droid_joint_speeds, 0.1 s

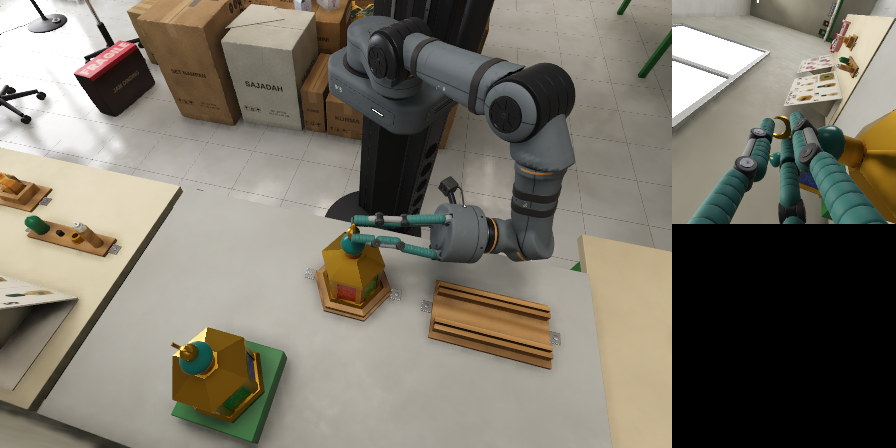R joints -59 -19 71 89 -115 138 -39, 434 319 229, 72 -68 14, -55 -67 -50, 22. Torso joints 777. Base. Camera 681 537 718, -37 -42 -83, -73 69 -2

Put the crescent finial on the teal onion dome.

[0.00, -0.02, 0.02, -0.02, 0.09, -0.07, 0.03, 1.00, 0.000, 0.000, 0.000, 0.00]
